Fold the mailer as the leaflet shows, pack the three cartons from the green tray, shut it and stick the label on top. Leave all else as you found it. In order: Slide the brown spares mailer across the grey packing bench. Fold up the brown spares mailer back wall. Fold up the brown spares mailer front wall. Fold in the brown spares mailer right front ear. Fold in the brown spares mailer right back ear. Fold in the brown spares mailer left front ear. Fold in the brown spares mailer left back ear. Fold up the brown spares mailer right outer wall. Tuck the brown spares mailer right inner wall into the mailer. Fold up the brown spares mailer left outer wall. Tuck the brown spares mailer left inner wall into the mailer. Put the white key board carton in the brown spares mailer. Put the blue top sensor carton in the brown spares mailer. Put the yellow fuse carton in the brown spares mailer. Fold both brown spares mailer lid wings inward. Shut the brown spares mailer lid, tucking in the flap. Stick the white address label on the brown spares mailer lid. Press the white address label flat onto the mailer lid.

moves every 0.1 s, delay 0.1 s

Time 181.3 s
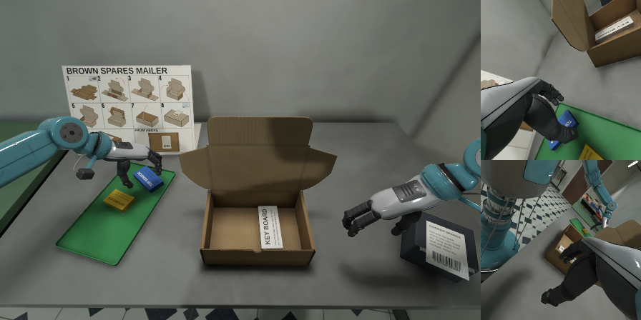C544 R568612313500600500400500501076t515501625i521593625m504593626e630559256 L432625361500600499425500434064t515493624i521414625m504414625e387566280 E500545

L496510527501491501500
L499504511
hold
hold
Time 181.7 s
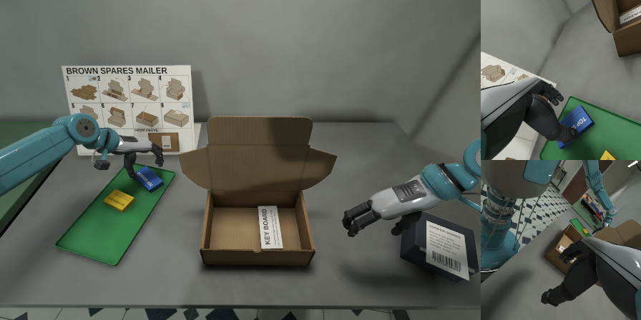C544 R568612313500600500400500501076t515501625i521593625m504593626e630559256 L430629370500600500432500427064t515493624i521414625m504414625e396568287 E500545

hold
L500513499
L500525499500499500500
L501527499
